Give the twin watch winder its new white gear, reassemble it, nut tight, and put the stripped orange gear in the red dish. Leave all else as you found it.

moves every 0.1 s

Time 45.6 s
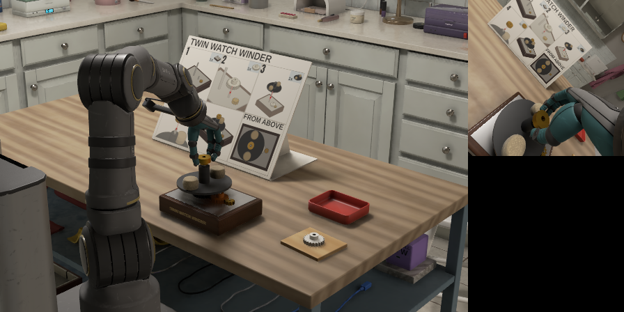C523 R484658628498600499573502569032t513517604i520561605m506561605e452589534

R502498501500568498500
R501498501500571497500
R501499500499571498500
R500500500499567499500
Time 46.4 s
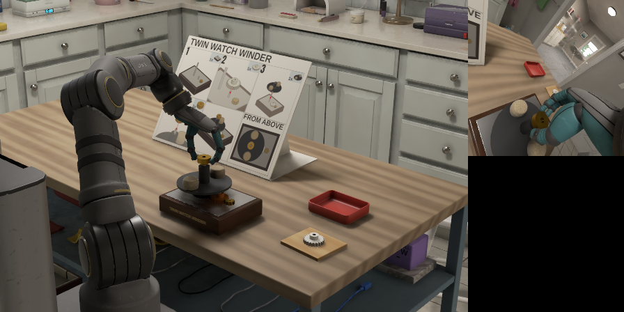C523 R484657629500600500593500462032t513517604i520561605m506561605e440605560

R501500500
hold
R501500499500499500500t500505500i500495500m500495500
R501499499500498500500
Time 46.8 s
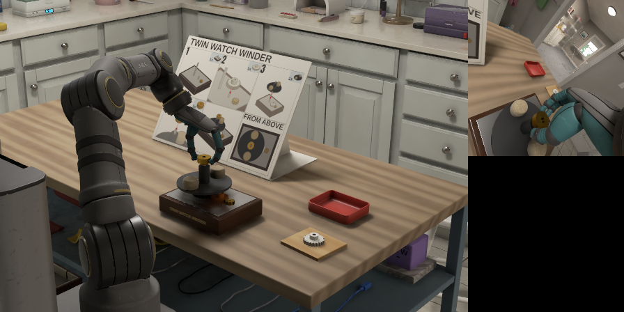C523 R484658629500600500593500463028t513519604i520559606m506559605e440605560

R501499499500497500500t500505500i500495500
R501499500500497500500t500508499i500496499m499497499
R501499500500485500500t502525491i499488496m499489495
R501499500500464500500t504538481i497481492m499482491
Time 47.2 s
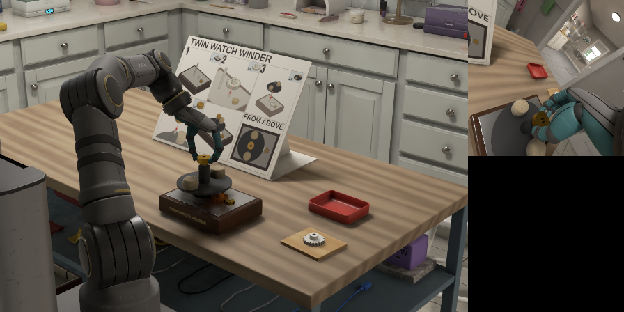C523 R484658629500600500596500473022t513522604i520556605m505557605e440604559

R502499499500444501500t504535484i497483494m499484493
R502499499500433501500t504533485i498483494m500484493
R502499499500430500500t503530487i499484495m500486494
R501499499501429500500t501526490i499487496m501489496
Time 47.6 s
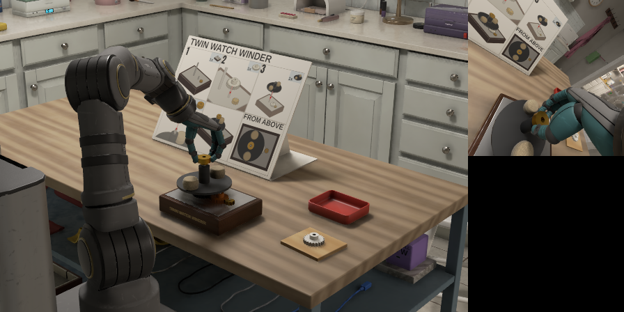C523 R484658629499600499593501537021t514522604i521556605m505555604e446593542

R501499499501433500500t499520493i498490497m500492497
R501499500501440500500t499515496i498493499m500494499
R501499499501447500500t498510497i498494499m500496499
R502500499500450500500t498508498i499495499m500496499
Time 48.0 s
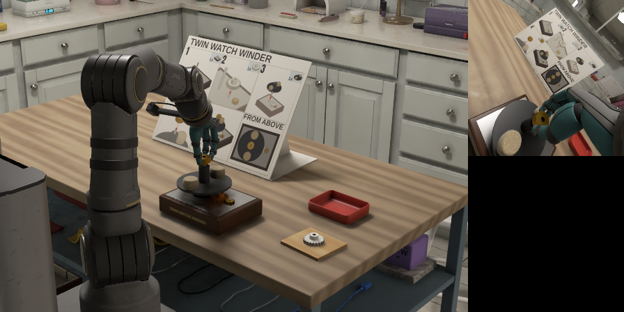C523 R484658629500600499537501593023t514522604i520557606m505557605e454589532

R502500500500450500500t498506499i499495499m500496499
R502500500501449500500t498507498i499494498m500495498
R502500500501444501500t499512497i499491498m500493498
R501499500501437501500t499516495i499490497m500491497
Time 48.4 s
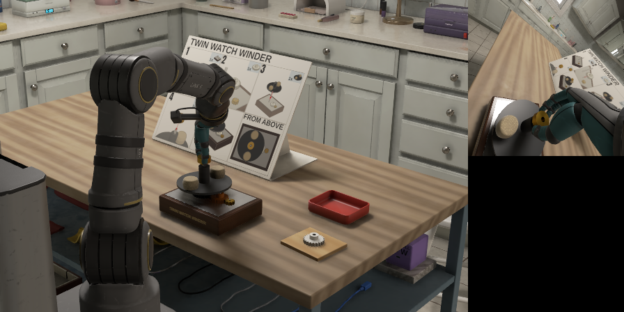C523 R484658629501600499477502597023t513522604i520557605m505557605e457590536

R501499501501432502500t500521493i498487496m500489496
R501499500501429502500t501522493e524528552
R501499500500429502500
R501500500500430502500t501521493i498489497
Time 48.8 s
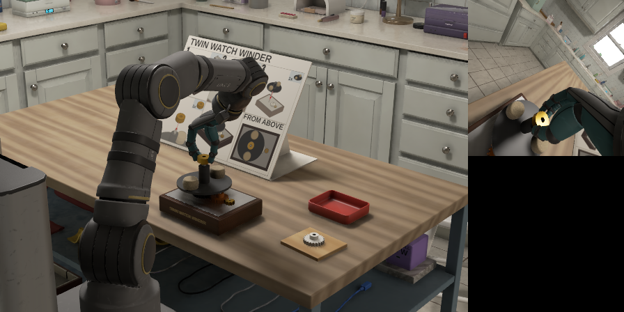C523 R484657629502600500413501549022t513522604i520556605m505556605e465598551

R501500500500448502500t500519494i498490497m500491497
R502500499500470502500t499517495i499491498m500493498
Rt499515496i499492498m500494498
Rt498514496
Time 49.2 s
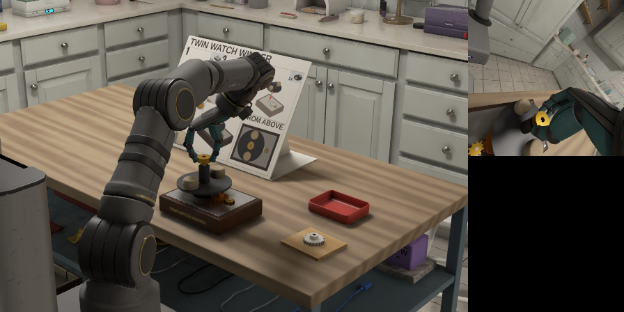C523 R484657629500600500401500515023t513522604i520557605m505557605e470607561

Rt498510497i499494498m501495498
Rt498509498i499494499
R501500500500501500500t499505499i499496499m500497499
R501500500500503500500t500501500i500499500m499499500
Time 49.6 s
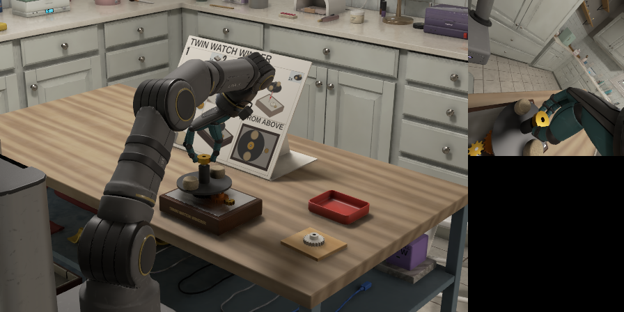C523 R484657629500600500401500516024t512521604i521557605m505557605e471607561

R501500500500513500500t501500500i500501500m499500500
R501499500500533500500t501499500i500502500m500501500
R501499500500553500500t500498500i500502500m500502500
R500499499500565500500t500498500i500502500m500503500
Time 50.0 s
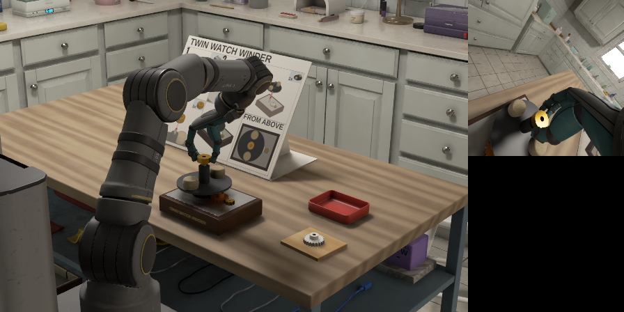C523 R485658629500600500416500554028t513519605i521559606m505559605e467601555

R500499498500569500500t500497500i500503500m500503500
R500499498500570500500i500502500
R501499499500568500500t500499500
R501499499501562499500i499500500
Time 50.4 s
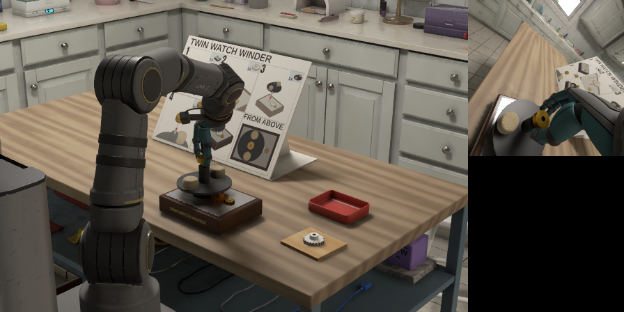C523 R485658628500600498482502598032t513517605i521562606m505561605e459591538

R501499500501556499500
R500498501501551499500
R499498502501549499500
R500498502501549499500
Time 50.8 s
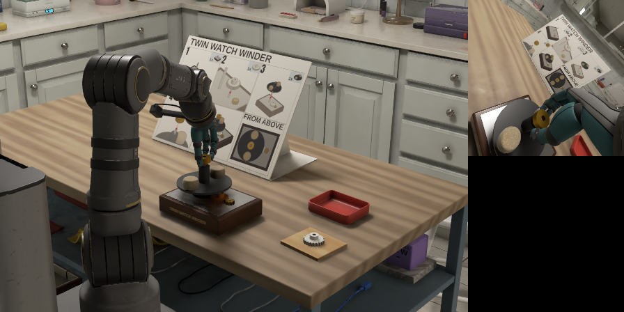C523 R484658628499600498541502591032t513517605i520562606m505561605e455589532

R501498502501553499500e483503513
R502498501501561498500
R502498501500567498500
R502498501500570497500
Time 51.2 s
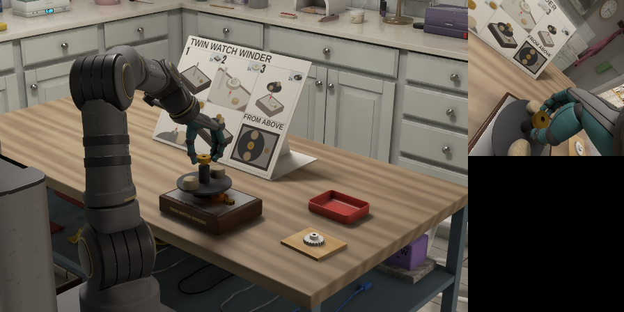C523 R484658629498600500586502551032t513517605i520562606m505561605e448591538

R501498500500571498500
R500499500499571498500
R499500500499557499500
R499501500499534499500
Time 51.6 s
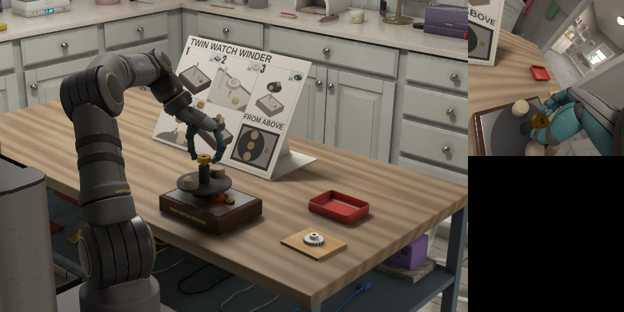C523 R484657629500600501595500469032t513517605i520562606m505561605e441602557

hold
hold
hold
Rt500501500i500499500m500499500
R501500499499499501500t500505500i500494500m500495500
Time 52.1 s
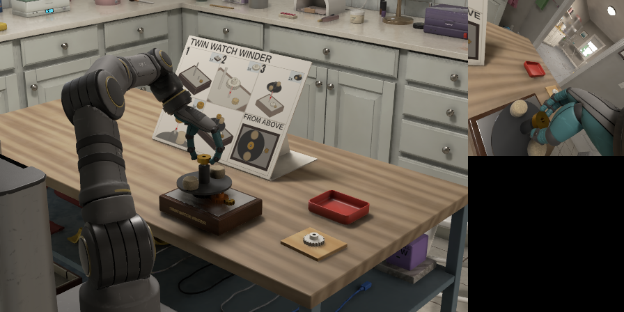C523 R484657629500600500593500462032t513517605i520561606m505561605e440605560

R501500499500498501500
R501499499500497500500t500502500i500499500m500499500
R501499500500492500500t501513497i499495498m500495498
R501499500500474500500t502527490i498488496m500489495
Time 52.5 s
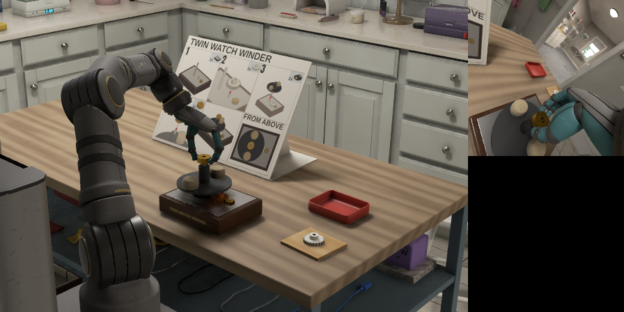C523 R484657629500600500594500466026t513520605i520558605m505558605e440604559

R502499499500453500500t504535484i498483494m500484493
R502499499500438500500
R502499499500432500500t503534485i498483494m499483493
R502499499500430500500t502531487i498484495m499485494
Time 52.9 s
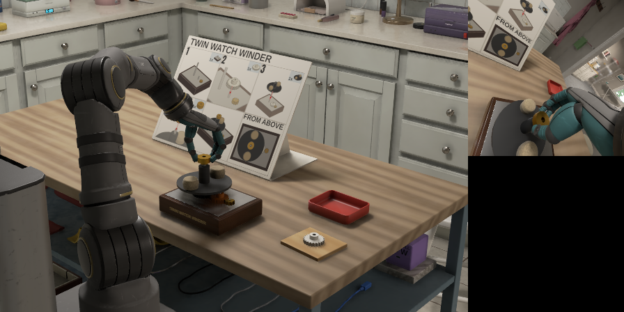C523 R484658629500600499596500527022t514522604i519556605m505556605e445594544

R501499499500430500500t501527489i499487496m499488495
R501499499501436500500t500522492i500490497m500491497
R501499499501443500500t499517495i500492498m500493498
R502499499501449500500t498513496i499493498m500494498
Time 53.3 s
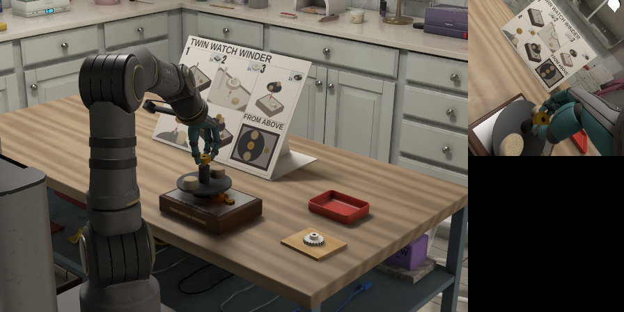C523 R484658629500600499557501582022t514522604i520557605m505557605e454589532

R502500499501450500500t498511497i499494499m500494498
R502499500501450500500t499510498
R502499500501447501500t500514496i499491498m500492497
R502499501501441501500t500519494i498488497m500489496
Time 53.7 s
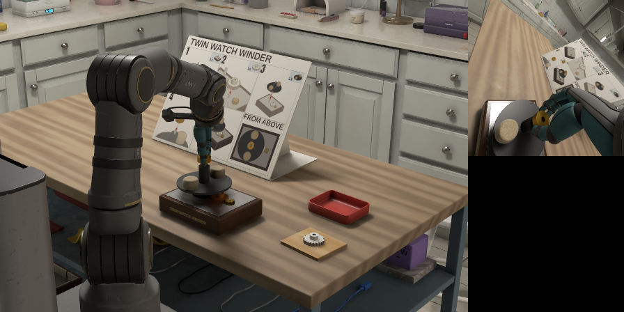C523 R484657628501600499494501600024t513522604i520558605m505558605e457590534

R502499501501434502500e517517544
R502499501501430502500t500520493
R502499501501429502500i499490497
R502500500501429501500
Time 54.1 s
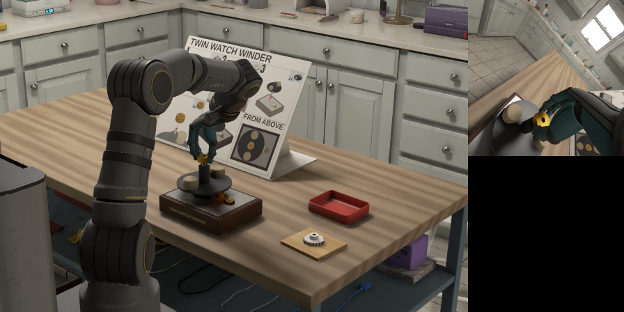C523 R484657629501600499432501573023t512522604i520556605m505557605e463596550

R501500500500437501500
R501500500500459501500t501519494m500490497
hold
R501500499500494501500
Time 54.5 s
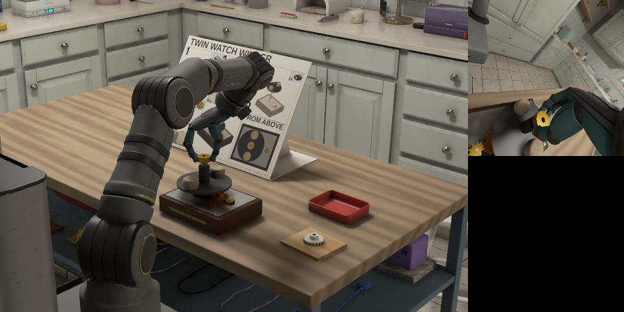C523 R484657629501600500401501516023t512522604i521556605m506557605e470606561

Rt501517495i498492498m499491497
Rt502516496i498493498m499492497
R501499500t502515496
R501497500i499493498
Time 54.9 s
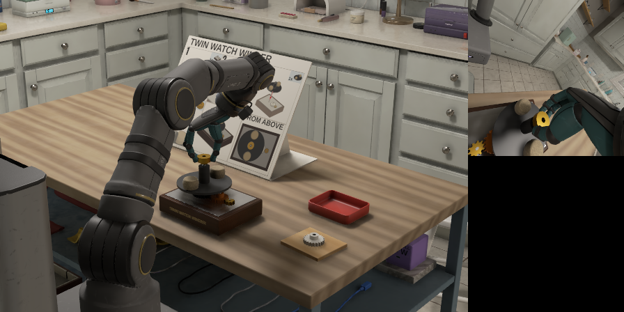C523 R484657629500600500401500515023t513522604i520557605m505557605e470607561

R501495500
R501493500t501517495i499492498
R501492500t501518495i499491498m500491497
R501492500
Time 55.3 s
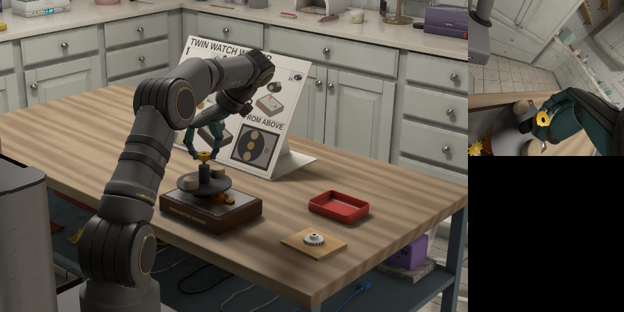C523 R484656629500600500401500515023t513522604i520557605m505557605e471607561

R500492500
hold
R500497499t501516495i499492498m500492497
R501498499
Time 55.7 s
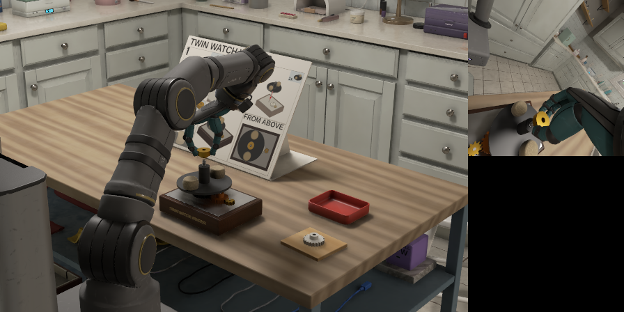C523 R484654629500600500401500515023t513522604i520557605m505557605e471607561

Rt501515496i499493498
hold
hold
R506495498500511500500
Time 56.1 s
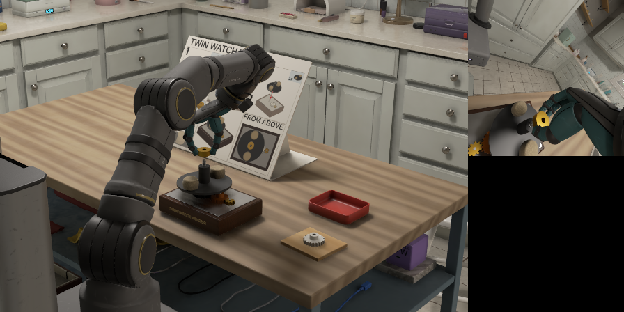C523 R484654629500600500401500515023t513521604i520556605m505557605e471607561

R511491498500523500500
R517490502500532500500
R521492509500535500500t502516495
R524497519500535500500
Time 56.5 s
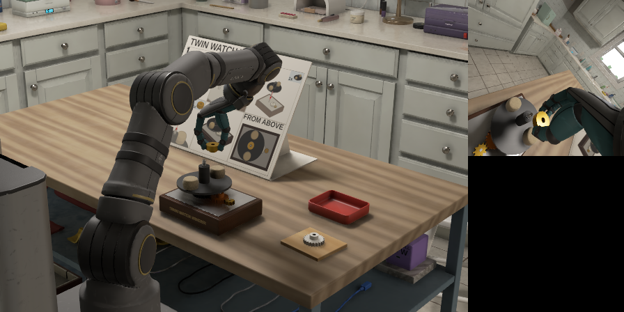C523 R489651630500600500411500545023t513521604i520556605m505557605e470603556

R527503527500535500500e500506506
R527516533501533500500t501517495i498492498
R527529537501529500500t501518495i498491498m500491497
R526541537501525500500t501519494i499491497
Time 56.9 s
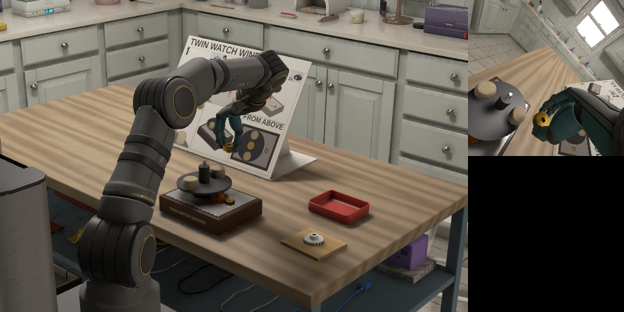C523 R499657642500600500437500578023t513522604i520557605m505557605e471606560

R524549536501521500500
R521553533501519499500
R518553530500517499500
R513548523500512499500
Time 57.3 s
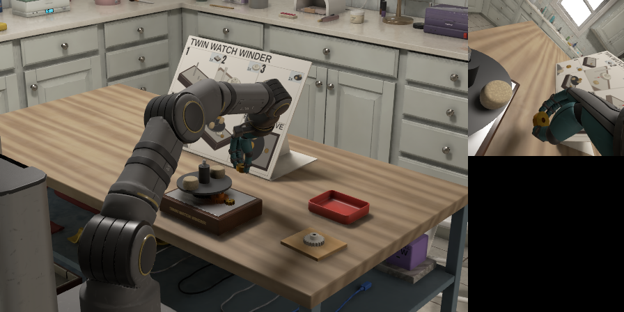C523 R505672652500600499454500589023t512522604i520556605m505557605e474616567

R509542516501507500500t503520494i498491498m499490496
R505532508
R503522504
R501512501
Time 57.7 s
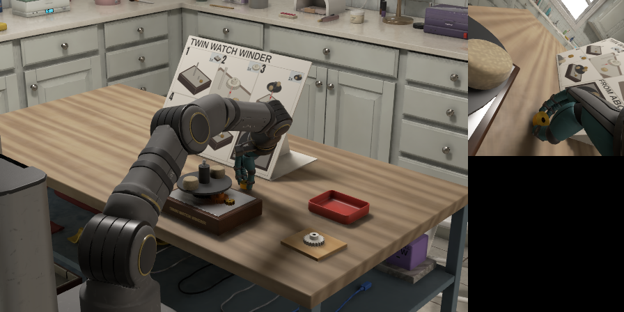C523 R507685656500600500460500592023t513522604i520557605m505557605e476622571

Rt502518494
hold
Rt501517495i499491497m500492497
hold
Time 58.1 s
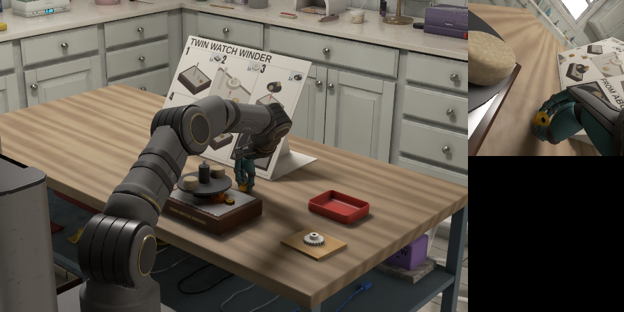C523 R507686656500600500460500592023t513522604i520557605m504557605e476623571

hold
hold
Rt501519494i499490498m500491497
R500500499
Rt501520493i499490497m500490496
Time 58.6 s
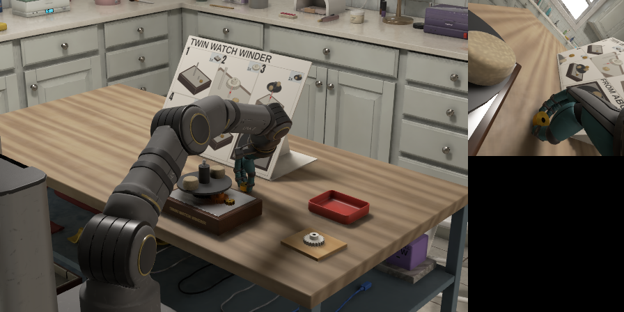C523 R507686656500600500460500592023t513522604i520557605m505557605e476623571

hold
Rt501518495i499491498m501491497
hold
hold
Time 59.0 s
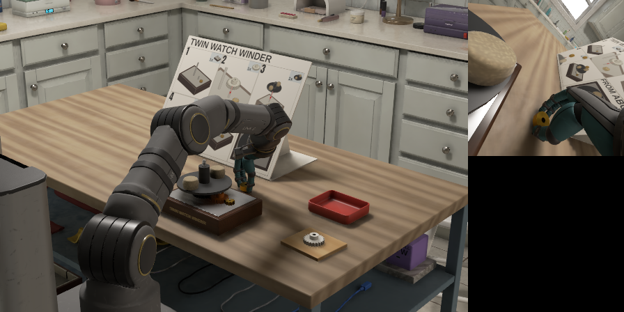C523 R507686656500600500460500592023t513522604i520556605m506557605e476622571

Rt501517495i498492497m499492497
Rt501509498i499496499m499496499
R500499500t501500500i500501500m500499500
R500499500t500499500m501501500
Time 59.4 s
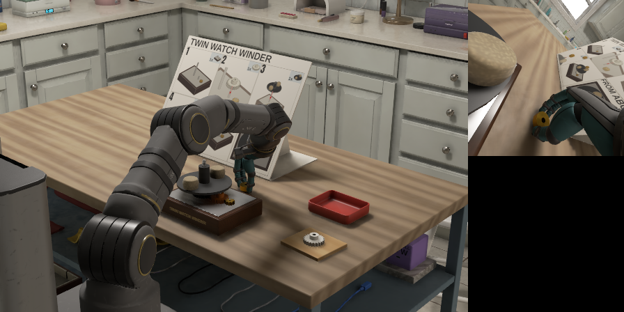C523 R507686656500600500460500592024t512521604i520557605m505558605e476622571

Rt500499500i500502500m501502500
Rt500499500i500502500m500502500
Rt500498500i500503500m500503500
Rt500494500i500506500m500506500
Rt500495500m500504500
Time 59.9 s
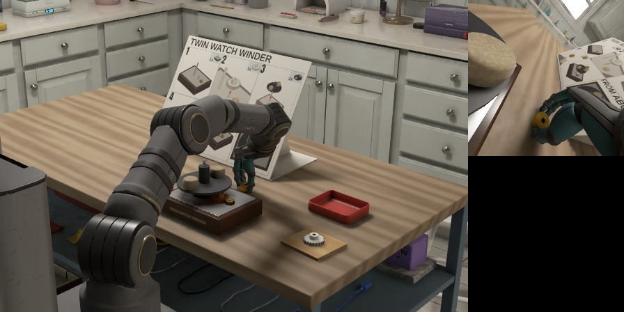C523 R507686656500600500460500592032t512517605i520561606m506562605e476622571

Rt500497500
hold
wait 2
R500492498
R499480497
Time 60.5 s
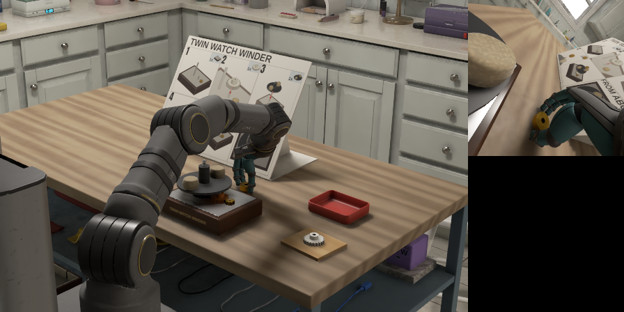C523 R507685656500600500460500592038t512514605i520564606m506564605e476622571

R496466492502502499500e488477490
R492457484507506498500e478458478
R487452475512510497500
R483450467515512497500
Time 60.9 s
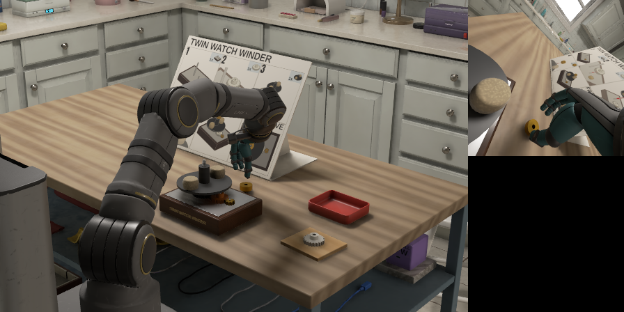C523 R505675653501600505463496593038t512514605i520564606m506564605e470610564

R479451462517514496500
R476455459517515496500
R472464457514514498500
R468475455507512501500
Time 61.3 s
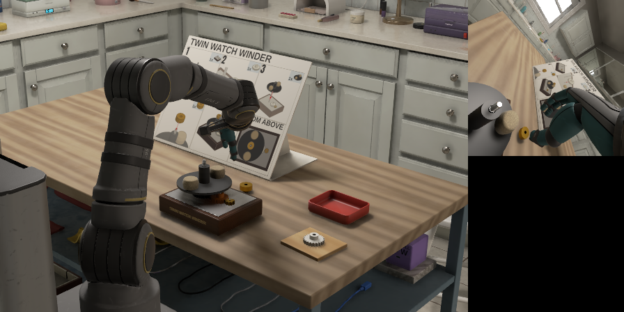C523 R497657640509596526481476595038t512514605i520564606m506564605e461592541

R469485461500513504500
R473492472494517507500
R481495485489521508500
R487496495487525509500
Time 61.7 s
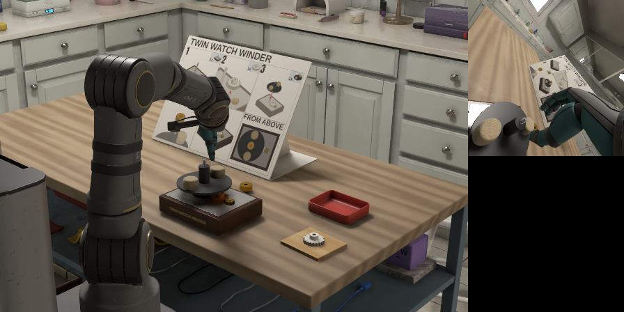C523 R487653628508597521500479598038t512514605i520564606m506564605e457588525

R492496501486527509500
R495497504485529509500
R498501504487525507500
R499508502492516504500
